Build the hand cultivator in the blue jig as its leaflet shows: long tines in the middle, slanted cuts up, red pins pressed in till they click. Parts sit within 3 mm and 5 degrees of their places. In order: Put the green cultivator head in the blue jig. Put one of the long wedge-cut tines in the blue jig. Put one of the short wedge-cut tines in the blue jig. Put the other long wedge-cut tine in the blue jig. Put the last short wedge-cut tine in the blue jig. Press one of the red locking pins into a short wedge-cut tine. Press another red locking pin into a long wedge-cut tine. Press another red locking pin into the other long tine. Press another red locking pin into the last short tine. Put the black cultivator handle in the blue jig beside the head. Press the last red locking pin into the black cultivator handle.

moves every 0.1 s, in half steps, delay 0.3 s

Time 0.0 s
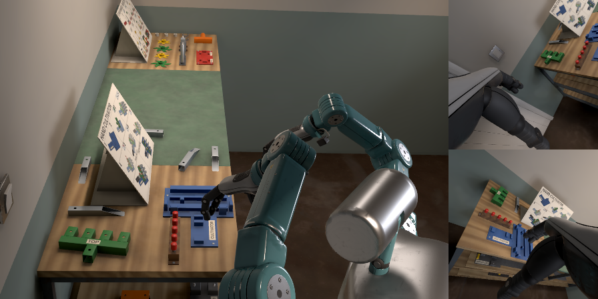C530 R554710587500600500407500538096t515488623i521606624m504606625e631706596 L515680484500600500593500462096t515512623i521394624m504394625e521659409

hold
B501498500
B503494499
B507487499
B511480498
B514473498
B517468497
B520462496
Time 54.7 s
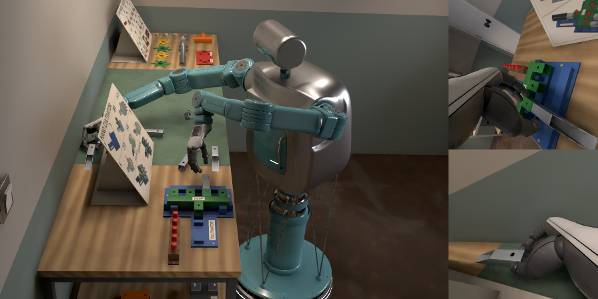C530 R385780727510551415400504491009t515529624i516564625m507544564e468738802 L493758661528595486540501592047t515485624i524422625m507422625e535695636

R499498591515502501500
R501498590517502501500
R503496592517502501500
R510498592519504500500t503519495m500501499
R514498590520504502500
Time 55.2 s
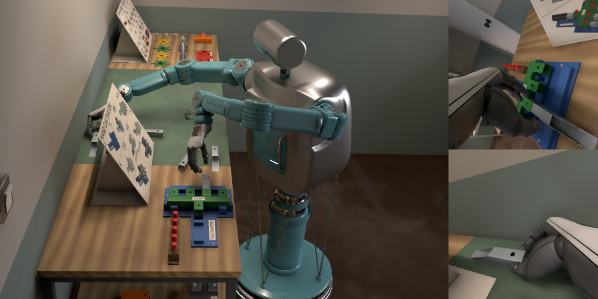C530 R385780751507563422400504494009t515529624i516563625m507544563e473732812 L493758661528595486540501592047t515485624i524422625m507422625e535695636

R519498587520504502500
R522498585521506499500
R526498584523508499500
R527496580522508501500
R526498565517506501500
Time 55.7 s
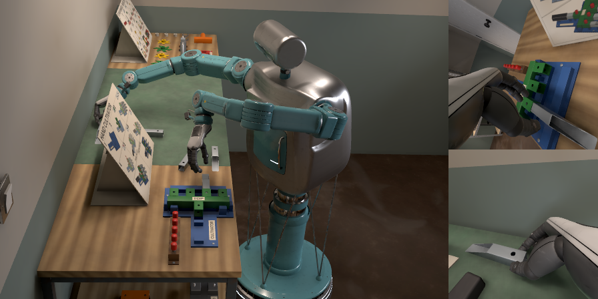C530 R389780775504575434400504498010t516529625i516563625m506545562e480725822 L493758661528595486540501592047t515485624i524422625m507422625e535695636

R520500548513504500500
R511500526508502499500
hold
hold
hold
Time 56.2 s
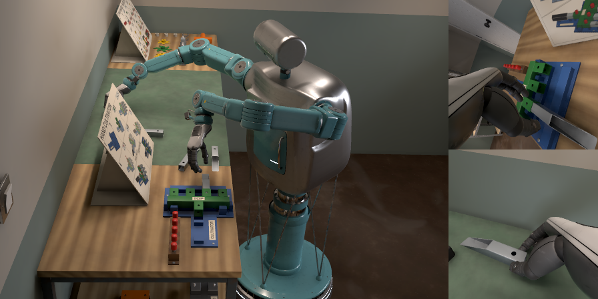C530 R395780793500584446400503505010t516529625i516563625m506545562e487717828 L493758661528595486540501592047t515485624i524422625m507422625e535695636

Rt501510497i501491497
R500502500t501500500i500499500
Rt500499500i500501500
R500498500t500498500i500501500
R500476500t500498500i500502500
R500450500t500498500i500502500
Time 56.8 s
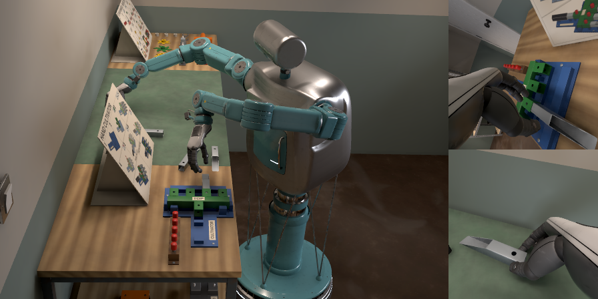C530 R395780793501585447400504505013t516527625i516565626m506545562e487717828 L493758661528595486540502592047t515485624i524422625m507422625e535695636

R500424500t500493500i500508500m500499504
R500410500m500498507
R500420500i499505500m500498508
R500442500i499502500m500499507
R500470500m500501505
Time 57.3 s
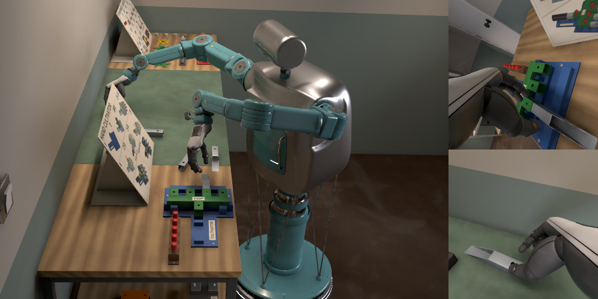C530 R395766793500585447400504505021t516521625i516572626m506544566e489713830 L493758661528595486540502592047t515485624i524422625m507422625e535695636

Rt500500499
Rm500501502
hold
hold
Rt499497501i500505501m499500504
Rt499487502i501513501m499503521
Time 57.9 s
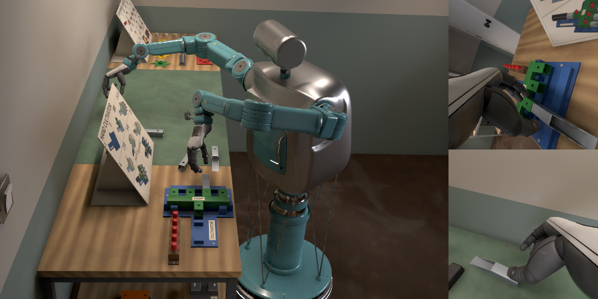C530 R395758793501585447400504505024t516520624i515573626m507544574e490712831 L493758661528595486540502592047t515485624i524422625m507422625e535695636

Rt499476501i504522501m498525543
Rt500473498i506526498m498549546
Rt501480497i506516498m501560529
Ri505510497m502541509
Rm502520500
hold
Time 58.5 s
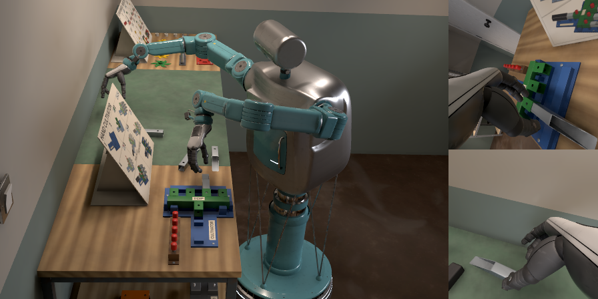C530 R395758793501585447400504505078t515495625i520599626m504575622e490712831 L493758661528595486540502592047t515485624i524422625m507422625e535695636

hold
hold
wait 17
R500504487513500500500t500505501i500498501m500499500 L516498484503512501500e518480479
R499510473527500499500t500511502i500488502m500494500 L535494467505526503500e544460449
R499514454542500501500t500516501i500483501m500489500 L557490445510540505500
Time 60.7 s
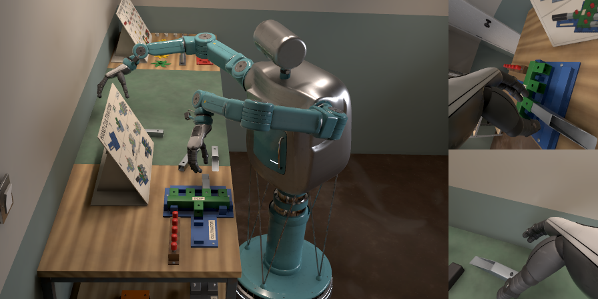C530 R395758793501585447400504505096t515488623i523605624m506606626e490712831 L493758661528595486540502592047t515485624i524422625m507422625e535695636

R498520444555500500500t499513501m500489500 L573488433515552506500
R495536442558502502500t499510500i501490500m500489500 L582488424515560506500
R494546449554502503500t500510500i501489500m500488500 L585486421515564506500
R495546468535502503500t500510499i500494500m500488500 L586486424515562506500
R497538486518500502500t500508500i500495500m500488500 L585486425515560506500
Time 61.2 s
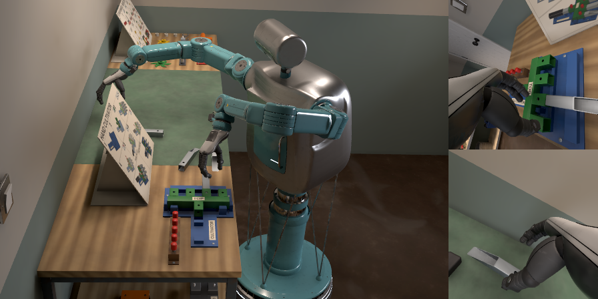C530 R394764783501599483400502506071t515505625i524588625m506594625e483718825 L508755646518597486572497569047t515485624i524422625m507422625e558689612

R501526497t500503500i500497500m500495500e494500496 L583488426515558506500
R502512499502500499500t500498500i500499500 L582488424515558506500
Rt500504500i500497500m500498500 L579488423512558504500
Rt500501500i500498500 L576488424513558506500
Rt500505500i500497500m500497500 L564490438510548505500
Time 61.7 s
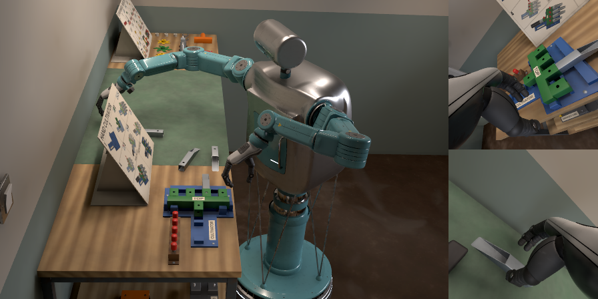C530 R394772779500600500400500507051t515514625i524579625m506580626e478723820 L529752627506600493598495520047t515485624i524422625m507422625e612703595

Rt501511498i499494499m500493498 L546494455508536504500
Rt500500499i500501500m501500500 L526496472504522501500
Rt500497500i500502500
Rm500503501
hold
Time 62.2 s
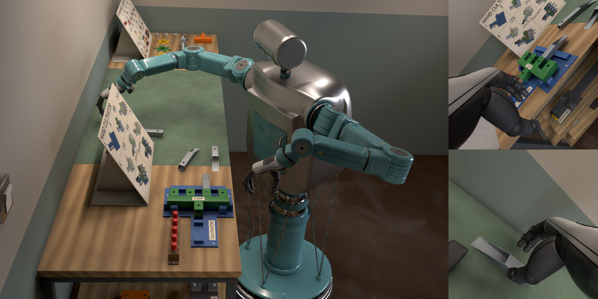C530 R394772780500600500400500508038t516522624i523574625m506575625e478723820 L543750613500600500598500482047t515485624i524422625m507422625e637715602

Rt500501500m500499500
R500510500t500506500i500495500m500495500
R500528500
R500540500m500495500
R500540500t500504500i500495500m500495500
R501528502t500504500m500495500
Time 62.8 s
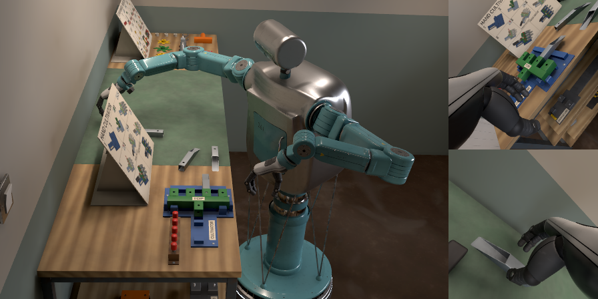C530 R394774780500600500400500508041t515519624i524576625m506575625e478723820 L543750612500600500598500481047t515485624i524422625m507422625e637715602

R501512502i500496500m500495500
Rt500504500i500495500m500495500
R500500500t500504500m500495500
Rt500504500i500495500m500495500
Rt500499500i500495500m500494500
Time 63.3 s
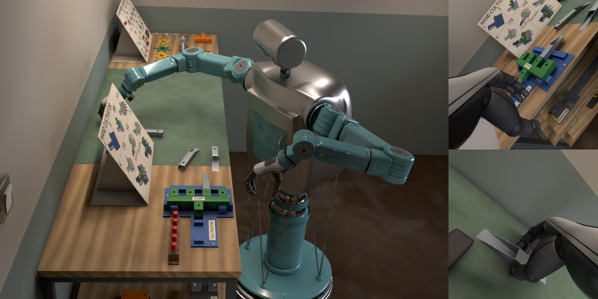C530 R394781780500600500400500507028t515525624i524569625m506567625e478725820 L543750612500600500598500481047t515485624i524422625m507422625e637715602

Rt500499500i500495500m500500499
Rt500505499i500499500m500498499
R500498500t501513497i499498499m500496498
R500492500t501519495i499496498m499492497
R500478500t501519495i499493498m499491497
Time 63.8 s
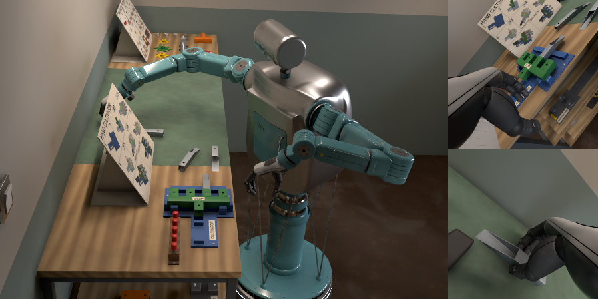C530 R394781780500600500400500508023t515525625i524563626m506563626e478725820 L543750612500600500598500481047t515485624i524422625m507422625e637715602

R500466500t501517495m499490496
R499442504i499492497
R499414511
R499414540
R496440582
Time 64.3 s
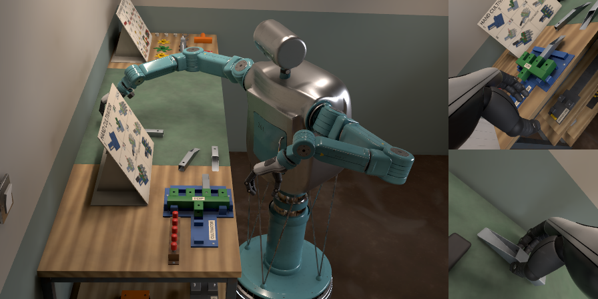C530 R394776780500600500400500508020t516529624i524564625m506563626e478723820 L543750612500600500598500481047t515485624i524422625m507422625e637715602

R500472608500494500500
R512490616500486500500
R535498573500470500500
R562498502498450501500
R579500446497438499500
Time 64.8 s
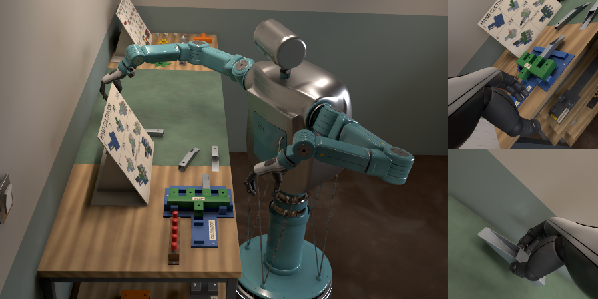C530 R394760798500600500400500504020t516529624i524564625m506563625e486715828 L543750613500600500598500481047t515485624i524422625m507422625e637715602

R581500420497438499500e536482519
R579500408499440498500
R579500402499440498500
R579500404499440498500
R579500404497440497500
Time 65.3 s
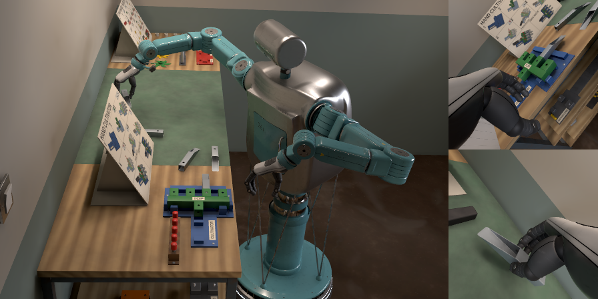C530 R411760792500600499409500459020t516529624i524564625m506563625e498707835 L543750612500600500598500481047t515485624i524422625m507422625e637715602

R579500404497440497500
R579500402499440496500
R579500402499440498500
R581500401499438498500
R579500404499440498500
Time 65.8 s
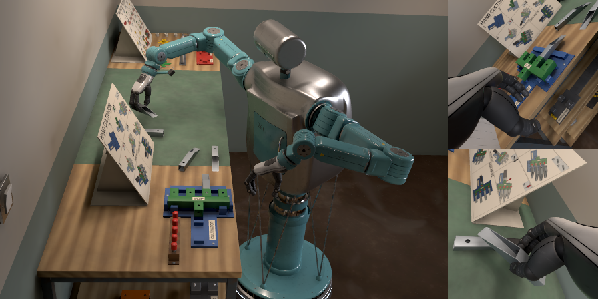C530 R432760767502600499443500418020t516529624i524564625m506563625e496708834 L543750612500600500598500481047t515485624i524422625m507422625e637715602

R578500406499440496500
R578500406499440496500t500516495i499493498
R578500406499440498500
R578500406501442497500e430546422
R578498406501442497500
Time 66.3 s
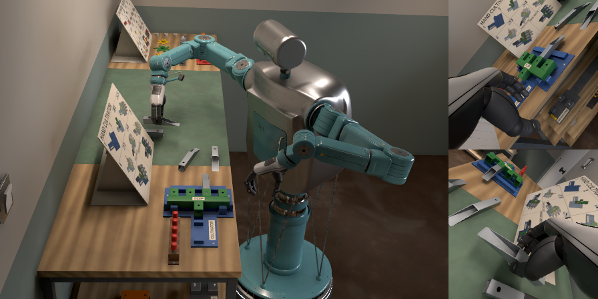C530 R452760741504600500495500400020t516529624i524564625m506563625e483717825 L543750612501600500598500481047t515485624i524422625m507422625e637715602

R578498404499442498500
R578500406499442498500
R578500406499442498500
R578500406499440498500e461522359
R578500406499440498500
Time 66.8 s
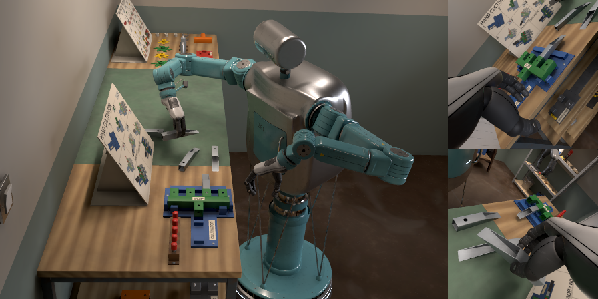C530 R473760716504600503547500412020t515529624i524564625m506563625e465729800 L543750612501600500598499481047t515485624i524422625m507422625e637715602

R578498406500442500500
R580498406502442499500
R580500406502442499500
R579504408500442500500
R576508411500444500500e550486361
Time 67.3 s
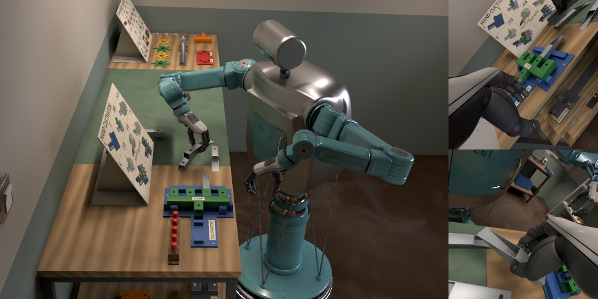C530 R493760691503600506586500449020t515529624i524564625m506563625e460733760 L543750612501600500598499481047t515485624i524422625m507422625e637715602

R560524427500456500500
R537546447498474501500
R517556469498488501500
R507550483m500489495
R502534493
